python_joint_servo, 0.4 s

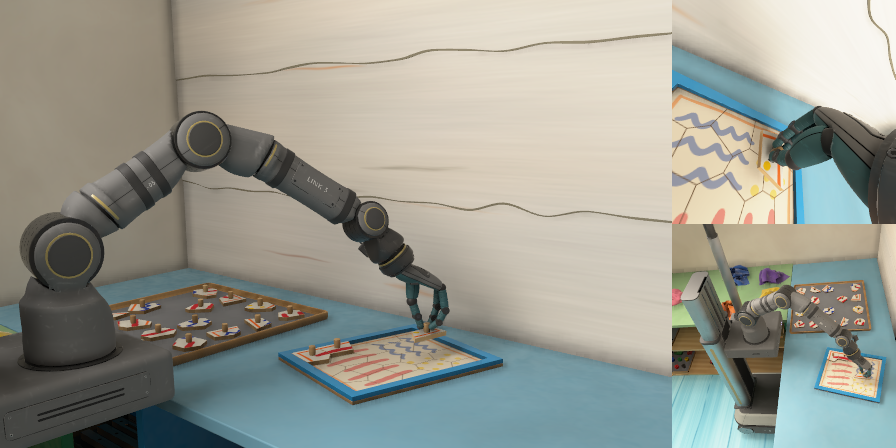R joints 13 49 -11 77 -9 20 28, 610 -229 830, 0 1 -100, 78 -62 0, 4, tips 13 30 105, 18 47 105, 3 48 105. Torso joints 500. Base. Camera -424 -1091 1228, 68 71 -16, 72 -69 -3
arm.servo_j([0.233, 0.855, -0.198, 1.339, -0.160, 0.349, 0.495])
arm.gripper.move(0.004)
arm.move_thumb(0.013, 0.030, 0.105)
arm.move_index(0.018, 0.047, 0.105)
arm.move_middle(0.003, 0.048, 0.105)
torso.move(0.500)
base.move(0.000, 0.000, 0.000)

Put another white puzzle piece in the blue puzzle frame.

arm.servo_j([0.377, 1.048, -0.143, 1.019, -0.188, 0.449, 0.504])
arm.gripper.move(0.000)
arm.move_thumb(0.013, 0.036, 0.103)
arm.move_index(0.018, 0.042, 0.103)
arm.move_middle(0.003, 0.045, 0.104)
